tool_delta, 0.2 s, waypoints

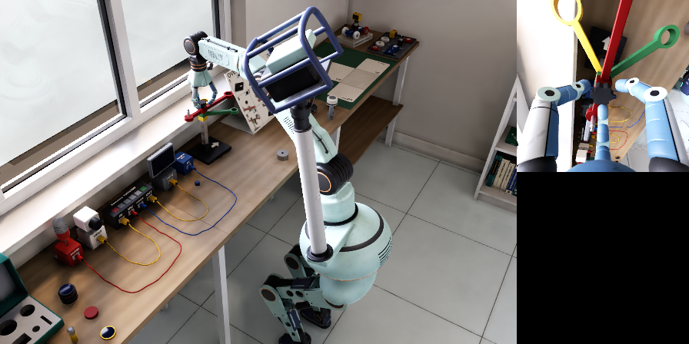R -228 1048 1733, 0 100 0, 61 0 -79, 43, tips 0 -29 147, 26 15 146, -25 15 146. Base. Camera 1309, 0 63 78, 100 0 0

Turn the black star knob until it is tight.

R500500500500500503491t500506500i496498500m503498500 B500500500
